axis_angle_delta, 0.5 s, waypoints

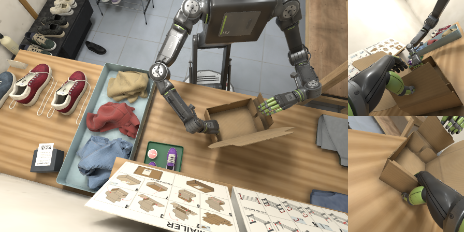R 503 -133 17, 1 2 -100, -18 98 2, 4, tips 15 42 123, 21 61 124, 4 61 125, -12 62 121, -27 62 109. L 453 128 168, 17 -60 -78, -22 75 -62, 59, tips 16 -10 125, 21 -84 126, 4 -84 125, -12 -85 122, -28 -87 109. Base. Camera 803 -332 1078, -34 1 -94, 6 100 -1

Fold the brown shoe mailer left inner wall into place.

right position: -0.2 -0.1 -0.6; rotation: -0.96 0.23 -0.14 0.6; gripper: 0.0; thumb: 0.4 2.5 -1.2; index: 0.0 -1.3 -0.5; middle: 0.0 -0.6 -0.3; ring: 0.0 -0.2 0.0; little: 0.0 0.0 0.0
left position: -2.1 10.0 2.5; rotation: 0.91 0.20 0.37 1.8; gripper: 5.9; thumb: 0.0 0.0 0.0; index: 0.0 0.0 0.0; middle: 0.0 0.0 0.0; ring: 0.0 0.0 0.0; little: 0.0 0.0 0.0
base: 0.0 0.0 0.0
